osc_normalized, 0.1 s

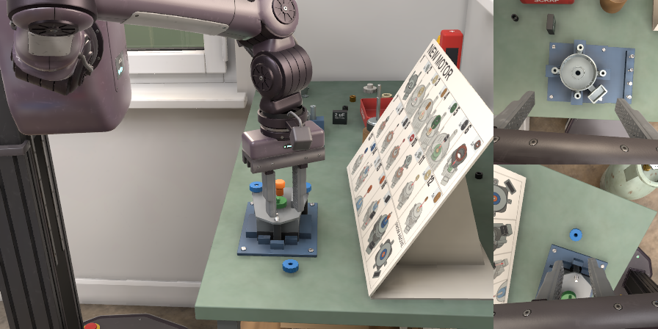R 419 -356 103, 1 0 -100, -96 -30 -1, 33. L 428 167 147, 29 -5 -95, -16 -99 0, 110. Base. Camera 363 -1192 571, 0 90 -43, 100 -2 -4

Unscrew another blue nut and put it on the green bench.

[-0.029, 0.101, 0.004, 0.003, 0.011, -0.277, 0.40, 0.000, 0.000, 0.000, 0.000, 0.000, 0.000, -1.00, 0.000, 0.000, 0.000]
